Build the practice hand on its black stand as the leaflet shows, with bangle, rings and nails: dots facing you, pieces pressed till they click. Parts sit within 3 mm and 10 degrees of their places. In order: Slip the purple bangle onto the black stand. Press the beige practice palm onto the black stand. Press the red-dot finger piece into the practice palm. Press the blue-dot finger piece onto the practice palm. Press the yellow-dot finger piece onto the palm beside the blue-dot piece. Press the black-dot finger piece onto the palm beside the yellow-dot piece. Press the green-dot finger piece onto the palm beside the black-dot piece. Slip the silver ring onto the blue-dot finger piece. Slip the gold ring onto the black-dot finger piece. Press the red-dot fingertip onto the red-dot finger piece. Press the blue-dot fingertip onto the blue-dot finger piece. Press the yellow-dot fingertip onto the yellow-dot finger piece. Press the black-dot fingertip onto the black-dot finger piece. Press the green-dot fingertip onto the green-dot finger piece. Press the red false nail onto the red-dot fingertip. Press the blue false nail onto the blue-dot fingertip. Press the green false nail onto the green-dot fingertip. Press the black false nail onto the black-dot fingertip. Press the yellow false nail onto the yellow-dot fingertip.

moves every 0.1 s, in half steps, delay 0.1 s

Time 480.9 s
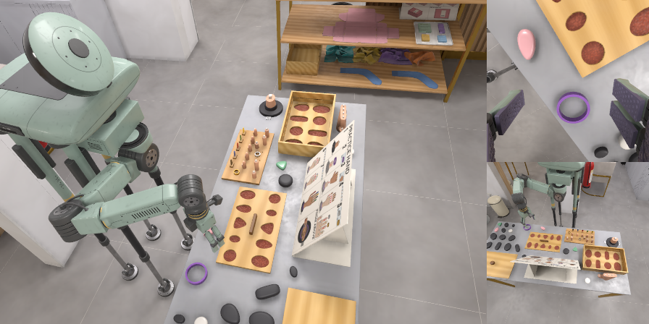C548 R439745387500600501568500427096e352700382

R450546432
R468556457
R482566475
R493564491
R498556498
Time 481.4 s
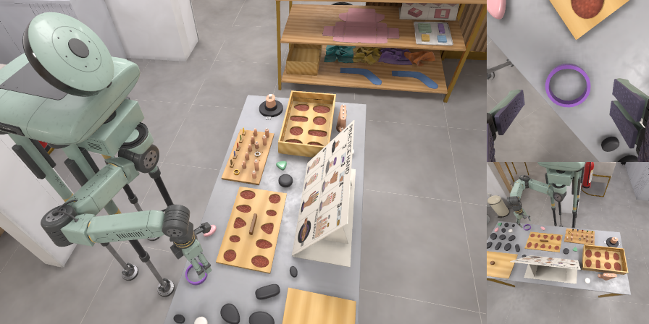C548 R430759374500600501564500423096e341709383

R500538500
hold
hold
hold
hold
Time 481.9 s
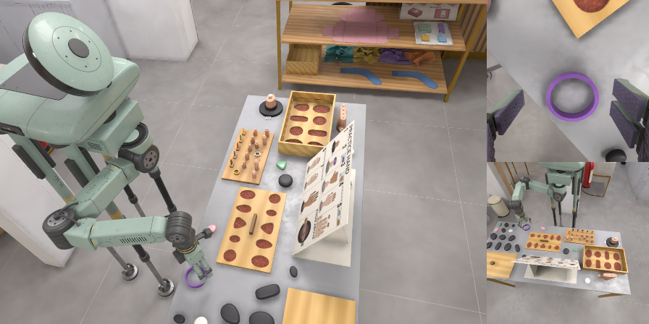C548 R429765374500600500564500423096e340713383

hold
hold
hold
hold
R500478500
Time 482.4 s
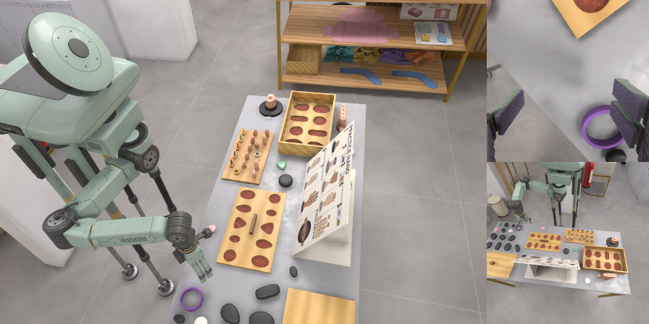C548 R429765374500600500564500423096e340713383

R500458498
R499452490
R498462480
R496478452
R494492428
